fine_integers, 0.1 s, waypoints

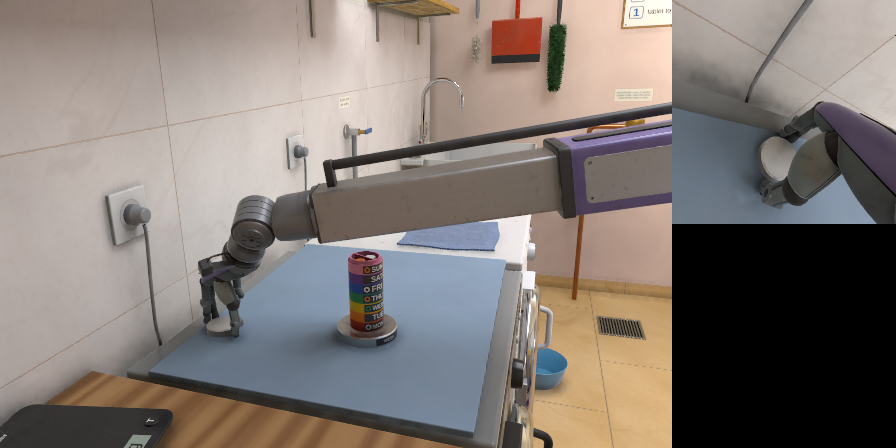R 858 362 876, -1 0 -100, 98 -18 -1, 64, tips 15 9 122, 24 88 123, 7 87 123, -9 32 78, -18 32 70. Base. Camera 162 930 1307, 58 -76 -28, -80 -60 -4
85832,36216,87564,-24106,-20071,53,6353,1549,885,12248,2354,8757,12310,651,8719,12291,-850,3172,7826,-1834,3226,7027,0,0,0

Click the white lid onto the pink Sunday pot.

85831,36215,87565,-24107,-20079,14,5512,1545,1394,12248,2355,8557,12310,651,8291,12288,-859,3109,7726,-1750,3286,7037,15,-43,0
